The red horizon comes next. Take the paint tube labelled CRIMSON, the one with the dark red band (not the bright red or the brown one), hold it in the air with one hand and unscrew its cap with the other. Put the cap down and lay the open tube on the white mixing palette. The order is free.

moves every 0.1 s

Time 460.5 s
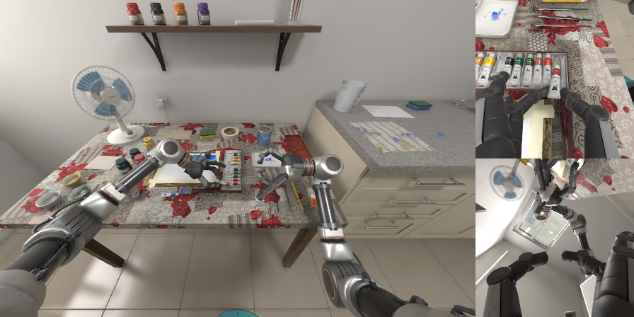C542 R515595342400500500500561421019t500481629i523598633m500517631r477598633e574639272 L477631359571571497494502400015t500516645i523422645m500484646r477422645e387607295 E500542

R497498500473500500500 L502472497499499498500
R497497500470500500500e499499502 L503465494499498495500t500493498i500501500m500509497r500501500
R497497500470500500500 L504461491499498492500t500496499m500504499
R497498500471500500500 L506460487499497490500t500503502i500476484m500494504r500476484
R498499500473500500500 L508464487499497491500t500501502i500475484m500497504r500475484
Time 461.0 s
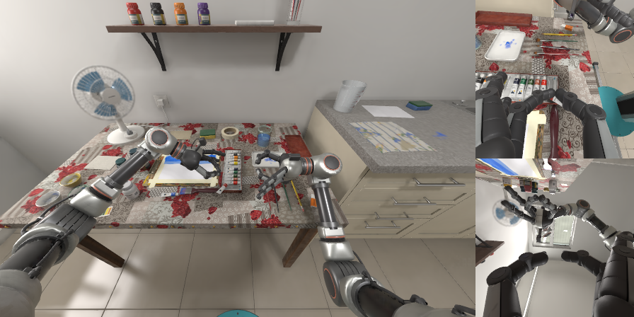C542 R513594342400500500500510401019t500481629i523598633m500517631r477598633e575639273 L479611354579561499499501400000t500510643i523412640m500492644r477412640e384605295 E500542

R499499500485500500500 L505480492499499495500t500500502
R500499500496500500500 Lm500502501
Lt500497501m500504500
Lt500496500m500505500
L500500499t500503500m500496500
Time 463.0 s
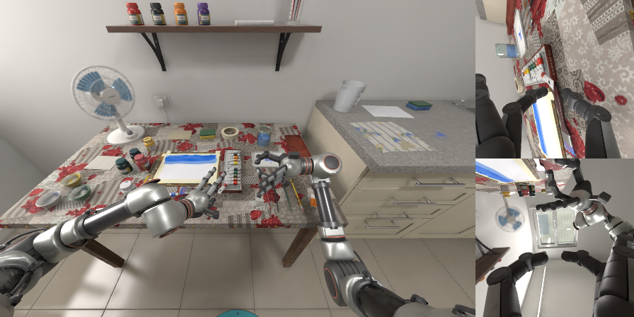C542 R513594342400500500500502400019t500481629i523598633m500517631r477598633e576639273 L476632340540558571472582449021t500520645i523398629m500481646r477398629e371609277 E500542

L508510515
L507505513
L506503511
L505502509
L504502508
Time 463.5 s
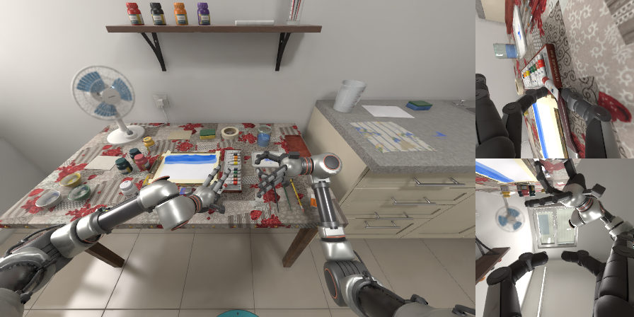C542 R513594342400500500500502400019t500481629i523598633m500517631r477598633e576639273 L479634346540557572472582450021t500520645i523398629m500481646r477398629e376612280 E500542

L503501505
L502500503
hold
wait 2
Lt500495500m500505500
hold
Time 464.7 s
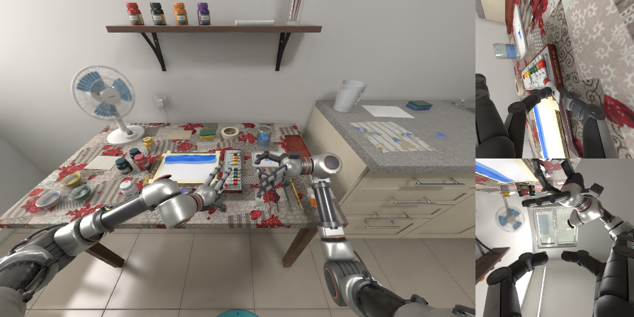C542 R513594342400500500500502400019t500481629i523598633m500517631r477598633e576639273 L480634347540557572472582450008t500513645i523398629m500488647r477398629e377612281 E500542

Lt500495497i500503502m500509496r500503502
Lt500491495i500506505m500516492r500506505
Lt500489495i500506505m500517492r500506505
Li500506505m500517492r500506505
Li500506505r500506505
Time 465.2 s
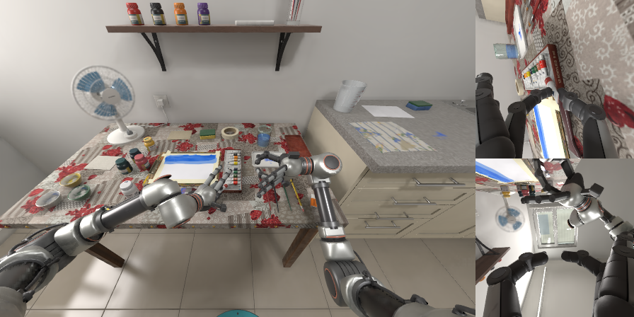C542 R513594342400500500500502400019t500481629i523598633m500517631r477598633e576639273 L480634347540557572472582450004t500511644i523405635m500489646r477405635e377612281 E500542

Li500507505r500507505
Li500507504r500507504
Li500507504r500507504
Li500507504r500507504
Li500507504r500507504
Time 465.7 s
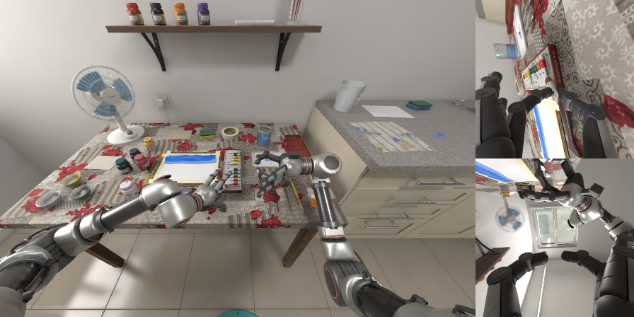C542 R513594342400500500500502400019t500481629i523598633m500517631r477598633e576639273 L480634347540557572472582450004t500511644i523414641m500489646r477414641e377612281 E500542

Li500507504r500507504
R500500500496500500500 L500500500
R499500500488500500500 L500498500i500504502r500504502
R499500500480500500500 L500495500
R500499500472500500500 L500491500
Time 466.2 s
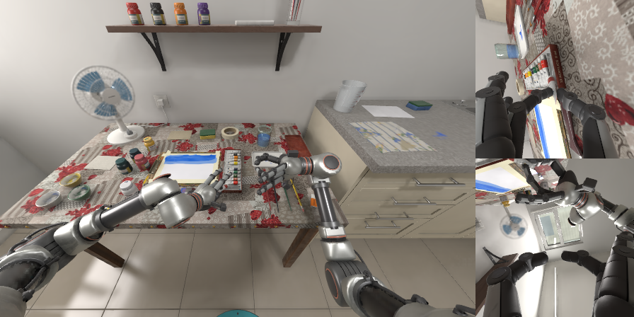C542 R513594342400500500500485401019t500481629i523598633m500517631r477598633e577639273 L480633347540557572472582450003t500511644i523421645m500490646r477421645e377612281 E500542

R499499500466500500500e502499501 L500487500497501497500
R499500500465500500500 L499483501490503490500
R499500500465500500500 L499480501484505483500
R499499500465500500500e502499501 L500475501480506479500
R499499500465500500500 L501472500478507477500
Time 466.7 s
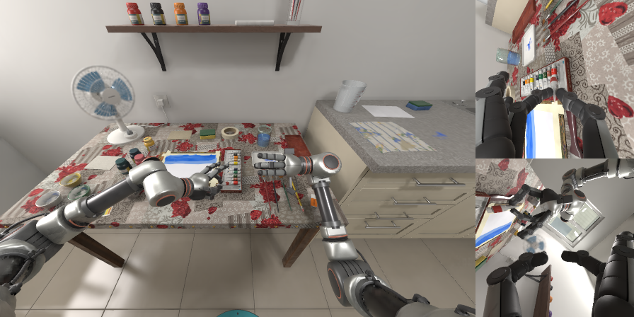C542 R512593342400500500500423437019t500481629i523598633m500517631r477598633e578638273 L480622347560560552488572431002t500511644i523421645m500491646r477421645e371604283 E500542

R499499500465500500500 L501471501478507475500e490493494
R499499500465500500500 L501472501478507474500e496503492
R499500500465500500500 L502472500478507475500e502510494
R499500500465500500500 L504473500478506475500
R499499500465500500500 L506474499478506474500
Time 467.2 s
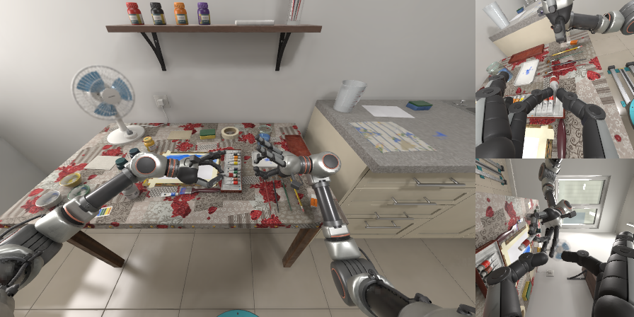C542 R512593342400501500499400492019t500481629i523598633m500517631r477598633e581638274 L482607346587544524504542409002t500511644i523421645m500491646r477421645e371605280 E500542

R499499500465500501500e501499500 L507475498479507474500
R499499500465500501500 L508476496479507475500
R499500500468500500500 L508479496480506477500
R500500500474500500500 L508484496483505482500
R500500500482500500500e500500501 L507488496488504487500
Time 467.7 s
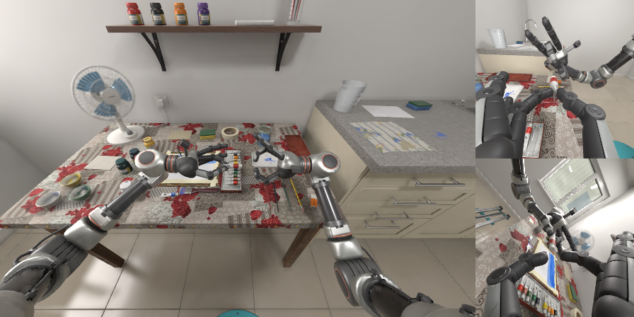C542 R511593342400500500500416554019t500481629i523598633m500517631r477598633e583637274 L487594343600506502502502400002t500511644i523421645m500491646r477421645e381617279 E500542

R499500500489500500500 L504493498493502492500
R499500500494500500500 L502497499497501495500
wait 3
L500500500
hold
hold
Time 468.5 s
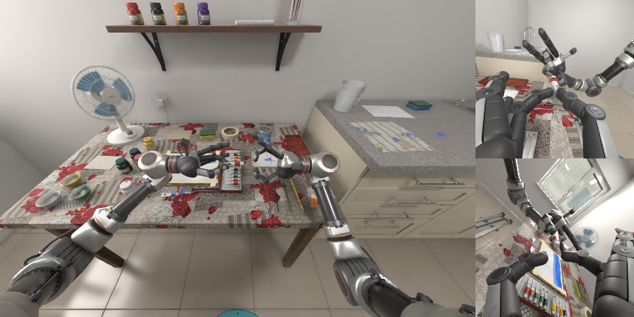C542 R511592342400500500500420560019t500481629i523598633m500517631r477598633e583637274 L487592343600500500500498400002t500511644i523421645m500491646r477421645e384620278 E500542

R493499502500498500500
R487499503500497500500
R484500503500497500500
R485500502500497500500
R487500501500497500500
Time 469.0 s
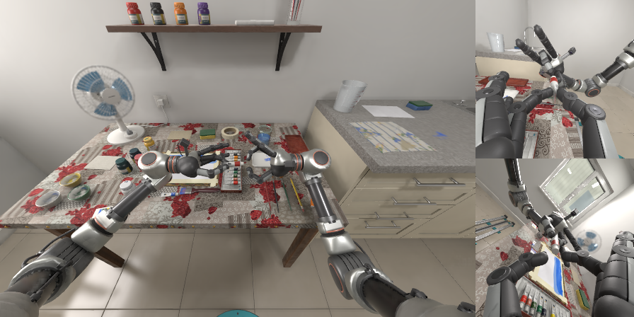C542 R506592343400500495497420560019t500481629i523598633m500517631r477598633e580636278 L487592343600500500500498400002t500511644i523421645m500491646r477421645e384620278 E500542

R490499501
R493500500500499500500
R496500500
R499500500
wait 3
Rt500505500m500495500
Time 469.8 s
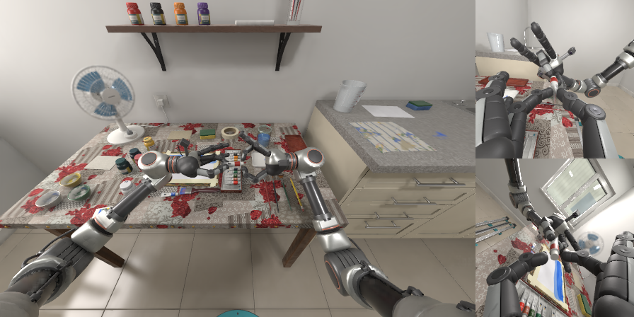C542 R502592343400500493496420560019t500481629i523598633m500517631r477598633e578635279 L487592343600500500500498400002t500511644i523421645m500491646r477421645e384620278 E500542

hold
Rm500495500
Rt500504500m500495500
Rt500501500m500495500
Rt500504497i500503497m500491495r500503497
Rt500510492i500501499m500482487r500501499
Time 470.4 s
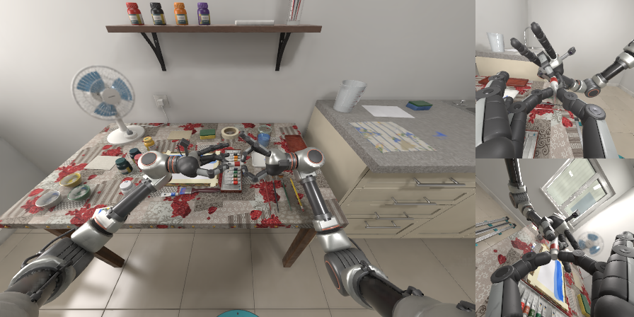C542 R502592343400500493496420560008t500485629i523598633m500511631r477598633e578635279 L487592343600500500500498400002t500511644i523421645m500491646r477421645e384620278 E500542

Rt500515489i500497502m500476481r500497502
Ri500496503r500496503
Rt500516490i500496503m500475482r500496503
Ri500498502r500498502
Ri500499501r500499501
hold
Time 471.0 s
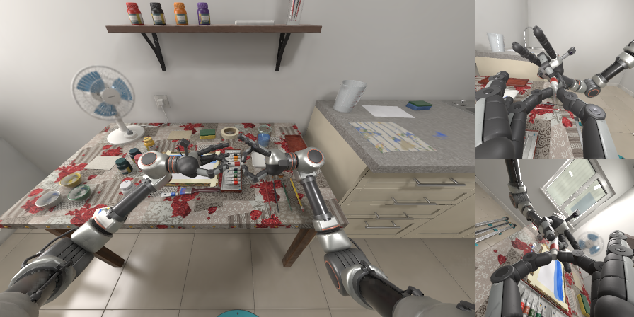C542 R502592343400500493496420560006t500487628i523590639m500510630r477590639e578635279 L487592343600500500500498400002t500511644i523421645m500491646r477421645e384620278 E500542

L500500500497500500500t500489495i500501500m500519490r500501500
L500500500492500500500t500488495m500520490
L500500500483500499500
L500500500473499498500
L500501500466499497500
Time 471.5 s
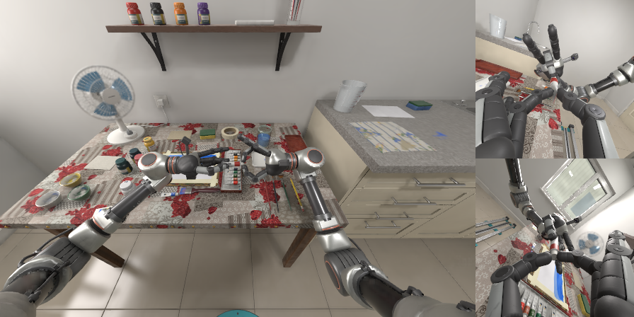C542 R502592343400500493496420560006t500487628i523589640m500510631r477589640e578635279 L487592343600498501500466406002t500511644i523422645m500491645r477422645e383619278 E500542

L501501499461500496500
L501501499465500497500e491493499
L500501500475499498500
L500500500486499499500
L500500500495500500500
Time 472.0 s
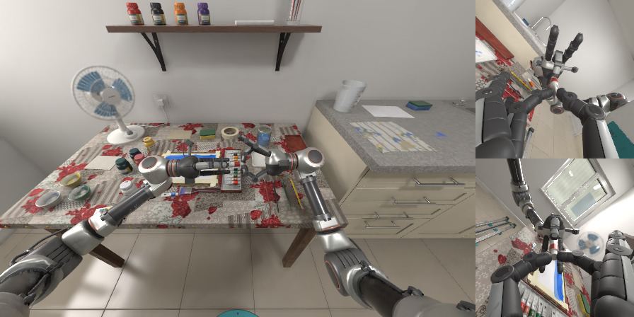C542 R502592343400500493496420560006t500487628i523589640m500510631r477589640e578635279 L487593343600495504499427432002t500511644i523422645m500491645r477422645e379617277 E500542

L501500500499500500500
hold
hold
hold
R499500500505499501500 L500500500496500500500
R499500500511499501500 L500500500490501499500
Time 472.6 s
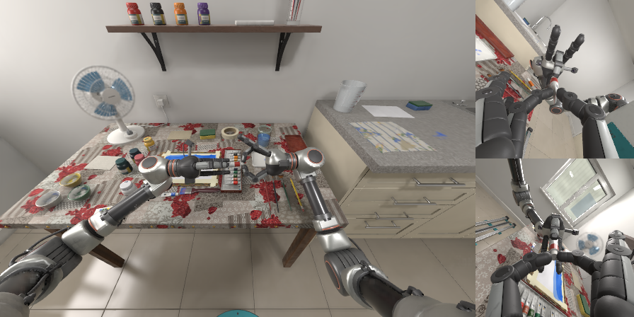C542 R502592343400500493496420559006t500487628i523589640m500510631r477589640e578635279 L487593343600495504499426433002t500511644i523422645m500491645r477422645e379616277 E500542

R499500500519500501500e494501500 L500500500481501498500
R500500499527500502500 L501500500472501498500
R500500499538499503500 L501500499461501497500
R500500500548498504500e494499502 L501501500452501497500
R499500500553498504500 L500501500448502496500
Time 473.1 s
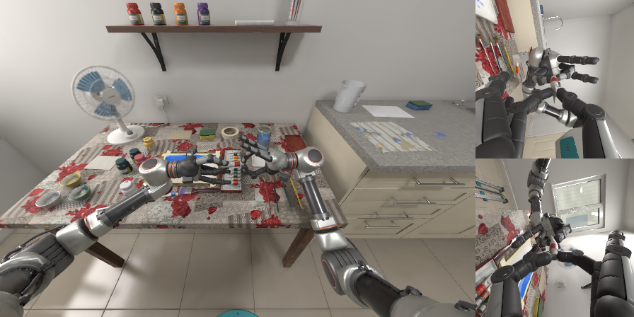C542 R502592343400500491499401510006t500487628i523589640m500510631r477589640e575635280 L487593343600493505494402480002t500511644i523422645m500491645r477422645e375613278 E500542

R499500500554499504500 L500500500447502496500e486483503
R499500499553499504500 L501500499447501496500
R500499499553498504500e494500502 L501500499447501497500
R500499500554498504500 L501500499446502496500
R499500500554499505500 L500500500447502496500
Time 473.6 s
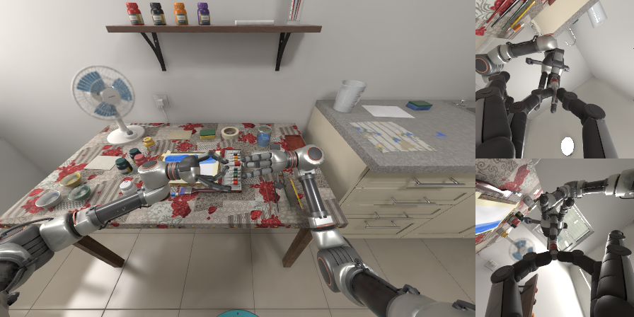C542 R502592343401502489507439421006t500487628i523589640m500510631r477589640e573635281 L487593343599493510488433573002t500511644i523422645m500491645r477422645e368603279 E500542

R499501500553499505500e496500499 L500500500447502497500
R500500500553499504500 L501500500447502497500
R499500500553499504500e497500500 L501499499447501496500
R499500500553499504500 L500499499447501496500
R499500500554499504500e496501499 L500499500447502496500
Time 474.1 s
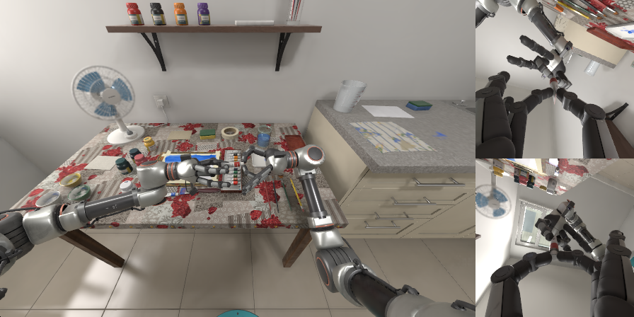C542 R502593343401505490511536407006t500487628i523589640m500510631r477589640e571635280 L487593342599496512489528595002t500511644i523422645m500491645r477422645e363592282 E500542

R500500500554499504500 L501499500447502497500
R500500500553498504500 L501500500447502497500e496472511
R500501500552498504500 L501500500448502496500
R499500500546499504500e495502497 L500499501454501497500
R499500500538500503500 L500499501463501498500
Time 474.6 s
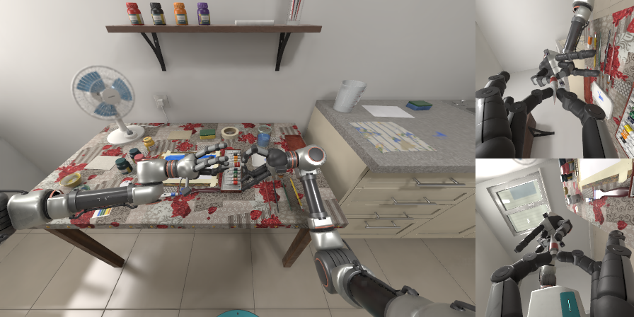C542 R502593343400505493506599489006t500487628i523589640m500510631r477589640e570636279 L487593342599501510497598520002t500511644i523422645m500491645r477422645e361578287 E500542

R499500500522500502500 L501500500478501499500
hold
R500500500501500500500 L501500500
hold
R499500500502500500500t500514491i500499500m500477482r500499500 L501499500498500499500t500489495m500518491
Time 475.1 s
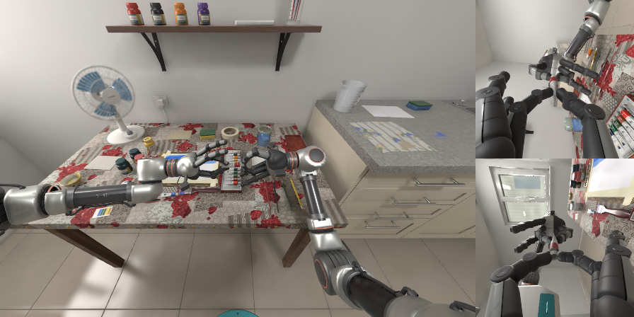C542 R502593343400505494505599510006t500487628i523589640m500510631r477589640e570636279 L487593342600501509499600500002t500511644i523422645m500491645r477422645e361575288 E500542

R499500500515499501500t500511494m500481487 L501499500485500498500t500491496m500515493
R499500500530499502500t500509495m500484490 L501500500471501498500t500492497m500513494
R500500500539499503500t500507496m500487491e495502498 L501500500461502497500t500493497m500512495
R500500500544499504500t500506497m500488493 L501499501456502497500t500494498m500511496
R499500500546499504500t500505497i500505497m500490494r500505497 L501499501454501497500m500510496
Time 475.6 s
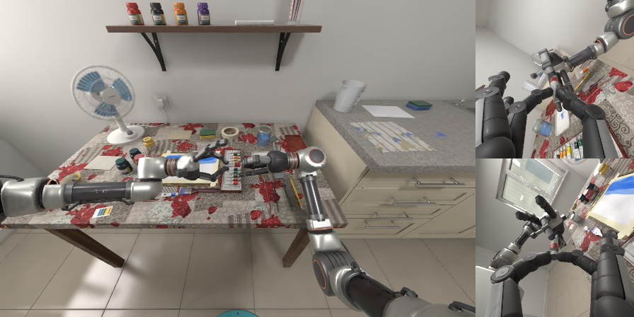C542 R502593344400504495501584554006t500486629i523583644m500510631r477583644e569637278 L487593342600501507502589454002t500511644i523422645m500491646r477422645e362569291 E500542

R499500500545499503500m500491495e496501498 L501500500455501497500t500495498e504479509
R499500500537499503500t500504498 L501500500463501497500
R499500500528499502500m500492495 L501500501473501498500m500510496
R501500501515500501500 L501500500485501499500
R504499501m500493496 L501500500
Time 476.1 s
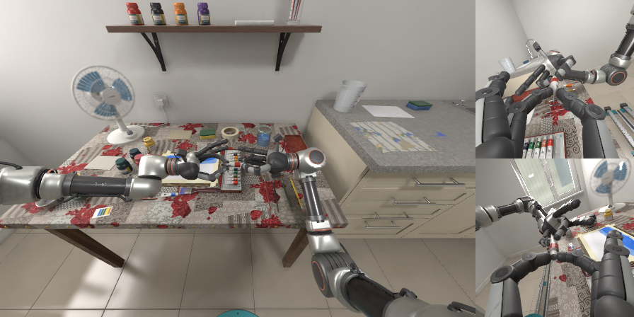C542 R502593344400502495496530595007t500486629i523587641m500510630r477587641e568637278 L487593342600500504504538408003t500511644i523422645m500490646r477422645e364561294 E500542

R506500500
R507500500500500500500 Lm500509496
R506500501 Lt500496498
R504500501t500504498m500494496
hold
